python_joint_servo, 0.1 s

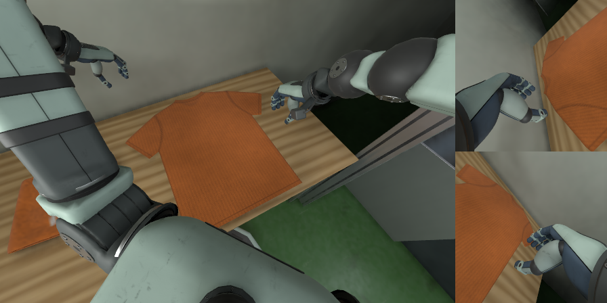R joints 147 13 49 107 22 -18 -34, 468 31 328, 0 0 -100, 64 77 0, 44, tips 13 11 104, 18 68 106, 3 67 105, -10 69 102. L joints 154 19 -76 95 -70 -25 -38, 377 528 340, 3 7 -100, -97 24 -1, 43, tips 13 -12 105, 18 -68 105, 3 -68 105, -10 -68 102. Torso joints 760. Base. Head 25 60. Camera 114 30 676, 45 21 -87, 42 -91 0
right.servo_j([2.563, 0.233, 0.861, 1.870, 0.378, -0.307, -0.597])
right.gripper.move(0.044)
right.move_thumb(0.013, 0.011, 0.104)
right.move_index(0.018, 0.068, 0.106)
right.move_middle(0.003, 0.067, 0.105)
right.move_ring(-0.010, 0.069, 0.102)
left.servo_j([2.686, 0.329, -1.331, 1.664, -1.224, -0.431, -0.657])
left.gripper.move(0.043)
left.move_thumb(0.013, -0.012, 0.105)
left.move_index(0.018, -0.068, 0.105)
left.move_middle(0.003, -0.068, 0.105)
left.move_ring(-0.010, -0.068, 0.102)
torso.move(0.760)
base.move(0.000, 0.000, 0.000)
head.move(0.435, 1.047)

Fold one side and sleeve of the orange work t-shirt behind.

right.servo_j([2.515, 0.235, 0.853, 1.936, 0.309, -0.252, -0.691])
right.move_thumb(0.013, 0.010, 0.105)
right.move_ring(-0.010, 0.068, 0.102)
left.servo_j([2.656, 0.420, -1.335, 1.619, -1.223, -0.416, -0.743])
left.move_thumb(0.013, -0.011, 0.105)
left.move_index(0.018, -0.067, 0.106)
